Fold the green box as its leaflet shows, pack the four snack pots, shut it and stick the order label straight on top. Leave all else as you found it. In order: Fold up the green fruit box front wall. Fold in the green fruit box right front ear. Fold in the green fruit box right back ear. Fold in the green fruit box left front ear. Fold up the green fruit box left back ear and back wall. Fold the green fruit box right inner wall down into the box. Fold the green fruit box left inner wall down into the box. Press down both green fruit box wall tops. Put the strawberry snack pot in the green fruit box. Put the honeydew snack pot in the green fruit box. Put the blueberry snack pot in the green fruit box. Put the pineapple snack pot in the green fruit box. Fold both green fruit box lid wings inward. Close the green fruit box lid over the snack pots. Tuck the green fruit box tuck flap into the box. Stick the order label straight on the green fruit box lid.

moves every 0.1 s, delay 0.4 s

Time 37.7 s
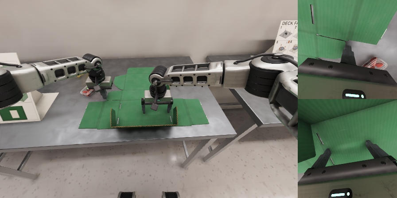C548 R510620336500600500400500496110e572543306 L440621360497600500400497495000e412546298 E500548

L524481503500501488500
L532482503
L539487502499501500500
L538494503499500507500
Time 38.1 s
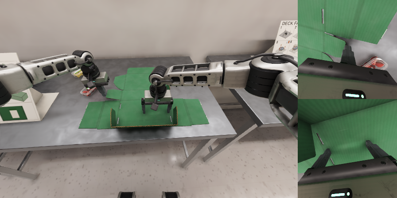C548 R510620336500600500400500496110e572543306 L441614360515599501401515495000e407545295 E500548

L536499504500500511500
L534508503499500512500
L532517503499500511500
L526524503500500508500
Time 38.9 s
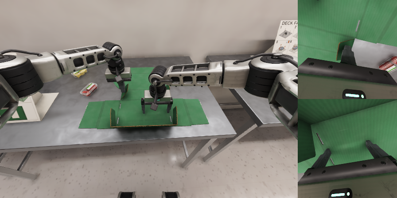C548 R510620336500600500400500496110e571543306 L467609361504600500400504496000e424542304 E500548

hold
hold
L504502506500500499513
L508499511501500499540
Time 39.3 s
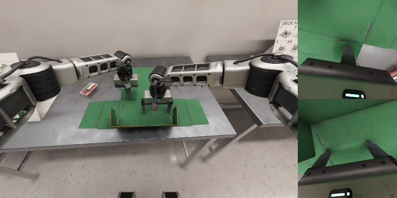C548 R510620336500600500400500496110e571543306 L473618361499600501400499496000e432546305 E500548

L511493517503500500540
R500517501500500500500 L512488518503501500509
L499483515503500500500
L486482509502500500491
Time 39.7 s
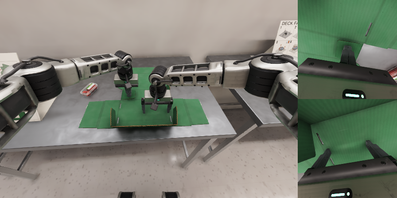C548 R510620336500600500400500496110e572543307 L474618363500600501400500496015e433546305 E500548

L476485505502500500500
L473490503503500500489
L473495502504500500500
L477498502503500500481
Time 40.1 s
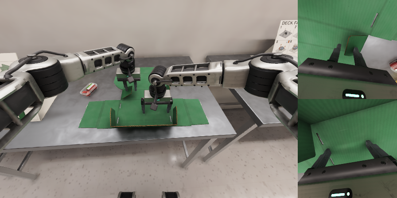C548 R510620336500600501400500496110e571542306 L475611368500600505400500496030e438544306 E500548

L485500502502500500500
L496502502
L496502502
hold
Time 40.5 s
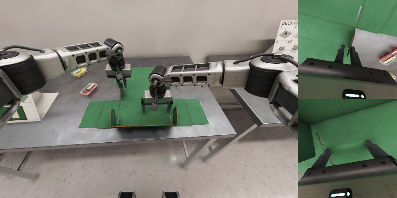C548 R510620336500600500400500496110e571543306 L466607369499599510400500496019e426540305 E500548

hold
hold
hold
L498501501500500501507
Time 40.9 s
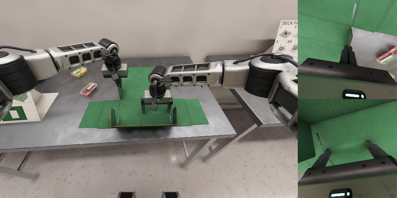C548 R510620336500600501400500496110e571543306 L462606368500599512400501497002e422540303 E500548

L498499498499500501500
L499496493e495493499
L500494488497500501500e493492498
L501493482496500501507e490492497
L501494477495501500500
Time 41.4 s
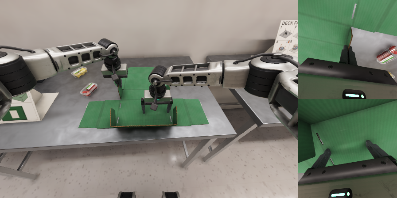C548 R510620336500600500400500496110e571543306 L462606368501599513400501497002e421540303 E500548

L501496472494501500500
L501500469493501500500
L502505469494501500500
L501510469494501500500
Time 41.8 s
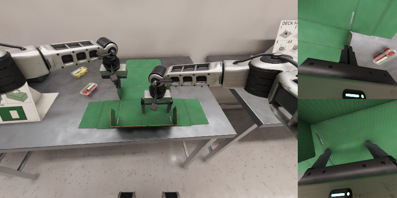C548 R510620336500600500400500496110e571543306 L462604364500599512400500496003e418537302 E500548

L501515470493501500500
L501519473493501500500
L501523476492501501500
L501524480490501501500
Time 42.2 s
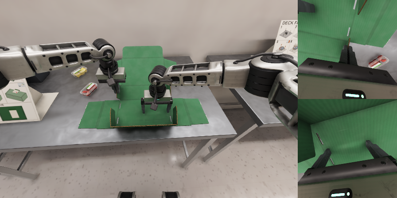C548 R510620336500600500400500495110e571542306 L462602351500600507400500496003e411535299 E500548

L501522486487500500500
L500520490485500500500
L500519492484501500500
L500518492485501500500
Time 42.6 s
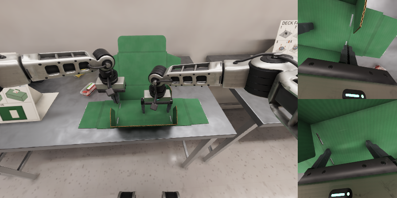C548 R509620336500600501400500495110e571542307 L463608340500600499400500497003e407538297 E500548

L500517493488500500500
L499515494491500500528
L499512496
L500510496496501501540
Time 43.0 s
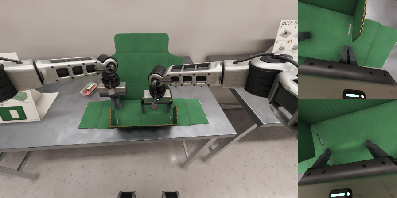C548 R509620336500600501400500495110e571542307 L463614336501598479400501497003e411542299 E500548

L500508492497501501540
L500509486497500500540
L500509484497500500539
R502517501 L499509484
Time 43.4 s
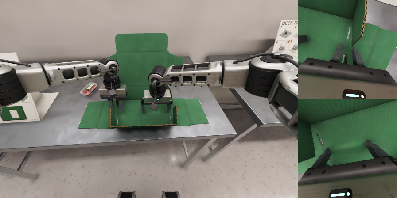C548 R509620336500600501400500495110e571542307 L463617334501596472400500496043e414545300 E500548

L500511488
L500512493
L500513496
L500514496
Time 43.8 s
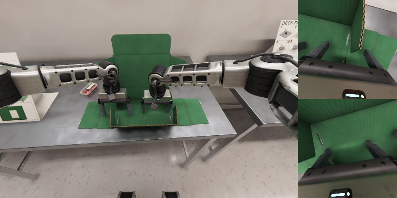C548 R509620336500600501400500495110e571542306 L463618329501596471400500497110e412545298 E500548

L500515496
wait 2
R501510501
R501501501499501500497
R500486500499502500500e502489501
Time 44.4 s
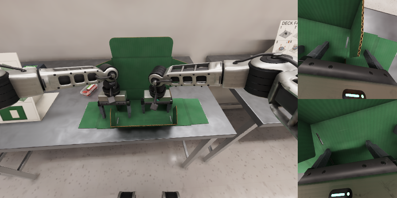C548 R509620336500600501400500495110e571543307 L463619327501596472400500497109e411546298 E500548

R500469500500503500497e506478501
R502461499500507500500
R506463496500511500496
R509466493500514500500
R511470492499517500500
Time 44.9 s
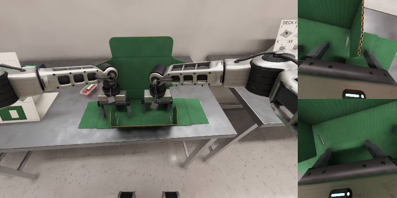C548 R510619335500600500400500496107e572540306 L463619327501596471400500497109e410545297 E500548

R513475492499518500500
R515479492500518500500
R520488493499517500500
R524496494499517500504
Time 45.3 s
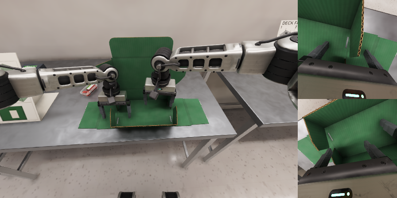C548 R512601333500600501401500511100e577531306 L463619327501596471400500497109e410546297 E500548

R526501494500518500500
R527502494500518500500
R528503495499517500500
R528503495499517500504
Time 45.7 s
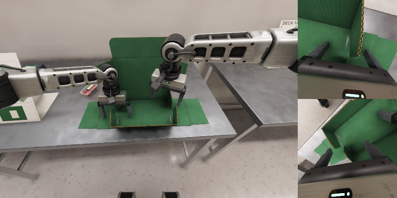C548 R519592329500600500407500538100e585526303 L463619327501596472400500497109e411546297 E500548

R527503494499518499500
R527503494499518499500
R528503495500517500500
R528504495500517500500e521498481
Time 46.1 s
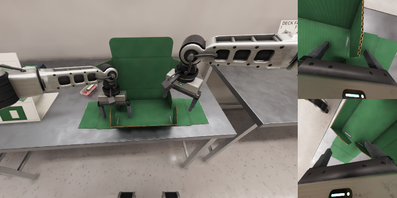C548 R531592326500600501421499561104e596526297 L463619327501596471400500497109e410546297 E500548

R526507495499517500500
R525511496499518499500
R524517497500518499500
R523521497499517499500
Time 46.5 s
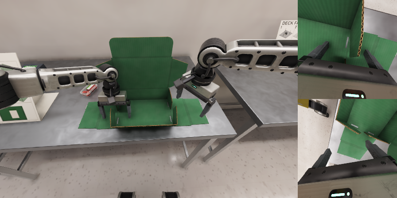C548 R543592323500600500441500580108e606527289 L463619327501596471400500497109e410546297 E500548

R523523498499517499500
R523524499500517499500
R523524498499517499500
R522524498499518499500
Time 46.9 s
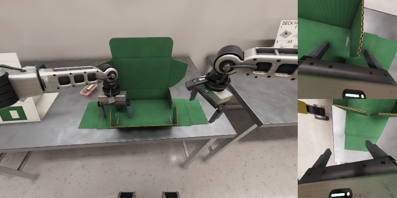C548 R555597320500600500464500593108e614528282 L463619327501596471400500497109e410546297 E500548

R522523498499517499500
R520521498499515499500
R515516499500511499500
R509510500500508500500
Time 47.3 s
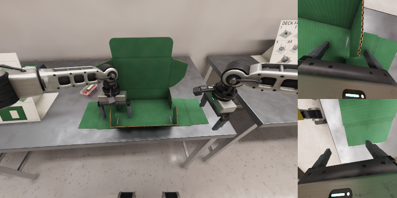C548 R564606319501600499487501599108e618532277 L463619327501596472400500497109e410546297 E500548

R505505500
R501502501
hold
hold
